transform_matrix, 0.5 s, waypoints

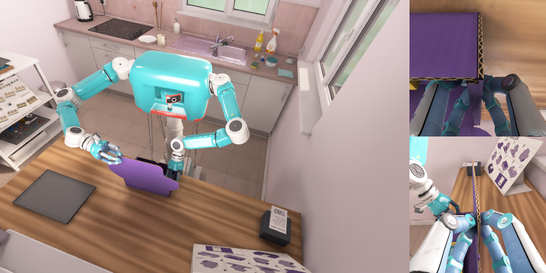R 523 -86 1122, 12 96 -25, 64 -27 -72, 1, tips 0 -7 122, 8 0 122, 0 7 123, -8 0 122. L 448 122 910, 43 -4 -90, -58 75 -31, 10, tips 0 10 122, 13 0 122, 0 -13 122, -11 0 122. Base. Camera 991 290 1840, -69 -5 -72, -16 98 10
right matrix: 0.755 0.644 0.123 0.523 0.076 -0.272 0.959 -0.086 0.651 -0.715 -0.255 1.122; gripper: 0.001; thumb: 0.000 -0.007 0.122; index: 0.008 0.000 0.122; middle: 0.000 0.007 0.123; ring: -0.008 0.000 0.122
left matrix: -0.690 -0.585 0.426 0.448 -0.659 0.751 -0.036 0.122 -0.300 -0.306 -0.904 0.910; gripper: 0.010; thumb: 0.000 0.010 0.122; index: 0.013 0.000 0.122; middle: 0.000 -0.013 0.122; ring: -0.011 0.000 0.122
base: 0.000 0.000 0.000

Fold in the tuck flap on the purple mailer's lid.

right matrix: 0.370 0.917 0.151 0.508 0.187 -0.233 0.954 -0.085 0.910 -0.325 -0.258 1.117; gripper: 0.000; thumb: 0.000 0.016 0.106; index: -0.021 0.000 0.098; middle: 0.000 -0.024 0.096; ring: 0.023 0.000 0.096
left matrix: -0.693 -0.589 0.416 0.448 -0.658 0.752 -0.032 0.123 -0.294 -0.296 -0.909 0.901; gripper: 0.000; thumb: 0.000 -0.011 0.107; index: -0.017 0.000 0.100; middle: 0.000 0.018 0.099; ring: 0.019 0.000 0.098
